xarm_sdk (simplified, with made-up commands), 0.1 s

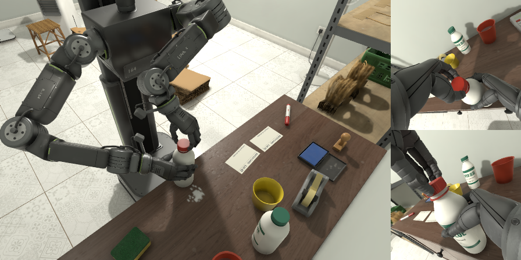R 509 -131 911, -2 93 -38, 100 2 0, 66, tips 13 0 106, 17 82 106, 3 75 106, -10 76 102, -24 78 91. L 508 -134 995, 0 -4 -100, -93 -37 1, 31, tips 13 -18 104, 19 -62 105, 4 -62 105, -10 -57 102, -23 -59 92. Camera 862 -411 1536, -50 46 -73, 67 74 1
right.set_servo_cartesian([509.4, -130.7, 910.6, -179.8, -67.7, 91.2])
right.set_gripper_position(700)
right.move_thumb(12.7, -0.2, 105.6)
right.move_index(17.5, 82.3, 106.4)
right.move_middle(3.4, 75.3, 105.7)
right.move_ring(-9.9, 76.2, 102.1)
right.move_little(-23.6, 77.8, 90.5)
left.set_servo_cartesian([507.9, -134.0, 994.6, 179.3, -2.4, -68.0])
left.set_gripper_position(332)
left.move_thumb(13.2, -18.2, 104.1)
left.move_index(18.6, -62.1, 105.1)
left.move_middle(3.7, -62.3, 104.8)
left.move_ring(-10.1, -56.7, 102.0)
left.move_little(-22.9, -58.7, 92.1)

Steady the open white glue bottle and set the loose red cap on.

right.set_servo_cartesian([509.4, -130.2, 910.5, -180.2, -67.7, 91.5])
right.set_gripper_position(543)
right.move_thumb(10.9, 29.1, 104.9)
right.move_index(17.3, 71.6, 108.6)
right.move_middle(3.7, 64.6, 104.5)
right.move_ring(-9.2, 69.3, 102.1)
left.set_servo_cartesian([507.5, -133.4, 993.7, 179.5, -2.4, -86.6])
left.set_gripper_position(179)
left.move_thumb(16.5, -48.2, 93.1)
left.move_index(16.9, -44.5, 100.3)
left.move_middle(4.3, -50.6, 101.4)
left.move_ring(-10.1, -57.1, 102.1)
left.move_little(-22.8, -59.3, 92.1)
